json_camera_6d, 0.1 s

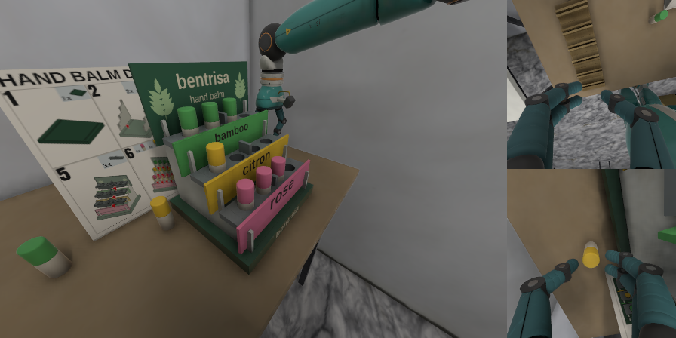R 47 -97 522, 0 84 54, -80 33 -50, 39, tips 0 -28 146, 12 28 147, -12 27 147. L -427 39 -151, -1 84 54, 85 -28 44, 26, tips 0 22 145, 12 -21 146, -12 -21 147. Base. Head -30 33. Camera 292, 0 -84 -55
{"right": {"position": [0.047, -0.097, 0.522], "rotation": [0.601, 0.437, -0.670, -0.799, 0.326, -0.505], "gripper": 0.039, "thumb": [0.000, -0.028, 0.146], "index": [0.012, 0.028, 0.147], "middle": [-0.012, 0.027, 0.147]}, "left": {"position": [-0.427, 0.039, -0.151], "rotation": [-0.524, -0.466, 0.713, 0.851, -0.280, 0.444], "gripper": 0.026, "thumb": [0.000, 0.022, 0.145], "index": [0.012, -0.021, 0.146], "middle": [-0.012, -0.021, 0.147]}, "base": [0.000, 0.000, 0.000], "head": [-0.522, 0.580]}

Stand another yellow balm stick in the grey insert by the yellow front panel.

{"right": {"position": [0.047, -0.084, 0.532], "rotation": [0.600, 0.438, -0.669, -0.800, 0.327, -0.504], "gripper": 0.028, "thumb": [0.000, -0.022, 0.146], "index": [0.012, 0.023, 0.147], "middle": [-0.012, 0.022, 0.147]}, "left": {"position": [-0.427, 0.039, -0.151], "rotation": [-0.524, -0.466, 0.712, 0.851, -0.280, 0.444], "gripper": 0.026, "thumb": [0.000, 0.022, 0.145], "index": [0.012, -0.021, 0.146], "middle": [-0.012, -0.022, 0.146]}, "base": [0.000, 0.000, 0.000], "head": [-0.521, 0.580]}
